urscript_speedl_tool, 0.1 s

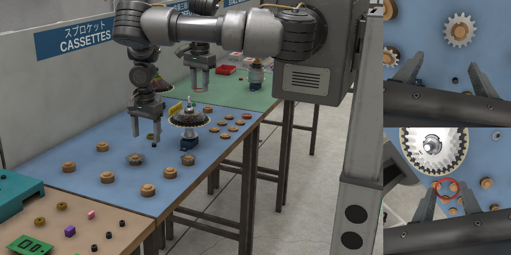R 26 448 1466, 1 100 0, -74 0 67, 40. L -149 563 1301, 0 100 0, -83 0 56, 77. Base. Camera 648, 0 38 93, 100 0 0

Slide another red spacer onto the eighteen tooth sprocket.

speedl(in_tool([0.167, -0.027, -0.044, 0.00, 0.00, 0.00]), a=5) # right
rq_move(185) # right
speedl(in_tool([0.101, 0.041, 0.081, 0.02, -0.02, -0.30]), a=5) # left
rq_move(76) # left
set_base([0.000, 0.000, 0.00])
